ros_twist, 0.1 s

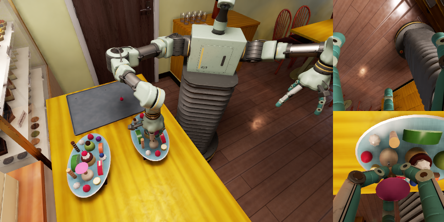R 531 -265 141, 0 0 -100, -100 -3 0, 8, tips 0 -7 146, 13 8 146, -13 7 146. L 391 311 312, 0 0 -100, 35 -94 0, 142, tips 0 82 147, 71 -41 147, -71 -41 147. Base. Camera 939 -186 766, -67 -4 -74, -11 99 4

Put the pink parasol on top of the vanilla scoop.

right_twist: {linear: {x: 0.006, y: 0.004, z: -0.017}, angular: {x: 0.01, y: 0.05, z: 0.00}}
right_gripper: {position: 0.000}
right_thumb: {thumb_x: 0.000, thumb_y: 0.000, thumb_z: 0.000}
right_index: {index_x: 0.000, index_y: 0.000, index_z: 0.000}
right_middle: {middle_x: 0.000, middle_y: 0.000, middle_z: 0.000}
left_twist: {linear: {x: 0.003, y: 0.004, z: -0.002}, angular: {x: 0.00, y: 0.00, z: 0.00}}
left_gripper: {position: 0.142}
left_thumb: {thumb_x: 0.000, thumb_y: 0.000, thumb_z: 0.000}
left_index: {index_x: 0.000, index_y: 0.000, index_z: 0.000}
left_middle: {middle_x: 0.000, middle_y: 0.000, middle_z: 0.000}
cmd_vel: {linear: {x: 0.000, y: 0.000}, angular: {z: 0.00}}
